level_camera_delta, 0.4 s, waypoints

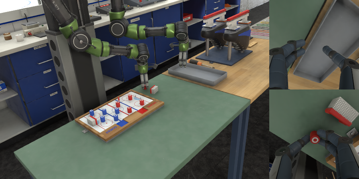R -10 670 1349, 1 100 -6, 5 -6 -100, 14, tips 0 -16 145, 12 15 146, -12 14 147. L 242 591 1441, -1 100 0, 38 0 93, 39, tips 0 28 145, 12 -28 146, -12 -28 146. Base. Camera 693, -5 46 89, 99 10 0

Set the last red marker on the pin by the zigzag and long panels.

R488481489500501500486t500509496i500496499m500493498 L477501483499519501501t500500500i500499500m500500500 B500500500
